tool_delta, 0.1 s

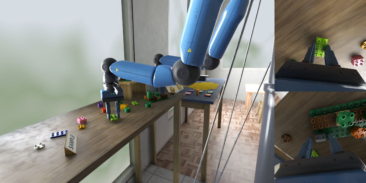R 143 254 1129, 0 100 0, -81 0 -59, 50. L -119 265 723, 0 100 0, -96 0 -30, 31. Base. Camera 1198, -1 21 98, 100 4 0

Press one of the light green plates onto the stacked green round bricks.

R483492482500500494500 L492490477500500506470 B500500500
